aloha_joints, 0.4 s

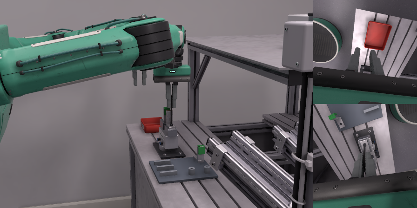R joints 100 4 -97 74 -78 87 -12, 617 81 171, -1 0 -100, -99 16 1, 5. L joints 87 61 -75 101 91 -102 128, 576 370 189, 0 -1 -100, 100 -4 0, 22. Torso joints 555. Base. Camera 289 -1053 473, 23 94 -25, 97 -24 -1
[1.525, 1.059, -1.316, 1.768, 1.591, -1.776, 2.237, 0.20, 1.754, 0.073, -1.689, 1.294, -1.360, 1.523, -0.202, 0.04, 0.555, 0.000, 0.000, 0.000]

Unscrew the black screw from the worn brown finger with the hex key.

[1.526, 1.058, -1.315, 1.767, 1.592, -1.778, 2.237, 0.20, 1.732, 0.081, -1.654, 1.315, -1.399, 1.552, -1.118, 0.00, 0.554, 0.000, 0.000, 0.000]
